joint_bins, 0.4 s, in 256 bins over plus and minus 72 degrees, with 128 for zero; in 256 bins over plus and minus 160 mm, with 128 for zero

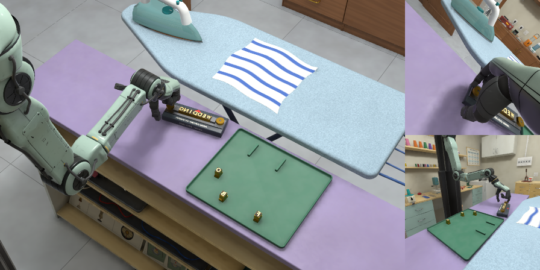R joints -28 7 93 7 -64 -12, 543 294 51, 0 0 -100, 78 62 0, 35, tips 19 20 149, 20 95 150, 8 52 90, -13 48 80. Torso joints 762. Camera 42 -875 1408, 31 57 -76, 87 -49 -1

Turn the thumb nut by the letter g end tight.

132 131 126 130 126 124 77 128 128 128 128 123 128 128 128 128 128 128 128 128
